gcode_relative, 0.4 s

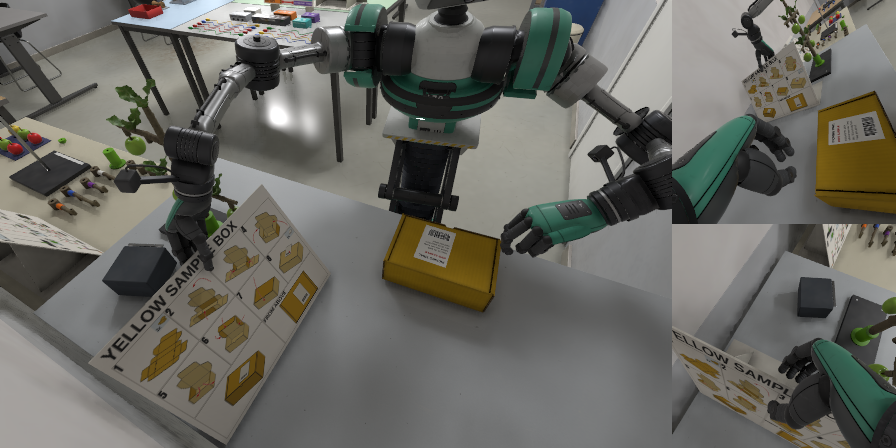R 697 -351 1021, 44 40 -80, -7 -87 -48, 40, tips 15 19 124, 21 75 125, 4 74 125, -12 74 121, -28 76 109. L 486 204 1000, 9 -25 -96, -32 91 -26, 12, tips 15 -33 124, 24 -61 125, 7 -61 125, -10 -40 66, -22 -39 60. Base. Camera 924 22 1497, -61 -25 -75, -31 95 -6

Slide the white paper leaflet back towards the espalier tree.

T1 G91 G1 X0.0 Y0.0 Z0.0 A0.0 B0.0 C0.0 S25.0
T1 M100 (thumb) 0.1 3.3 0.0
T1 M100 (index) 0.0 -3.6 0.0
T1 M100 (middle) 0.0 -4.8 0.0
T1 M100 (ring) 0.0 -3.6 0.0
T1 M100 (little) -0.1 -4.8 0.0
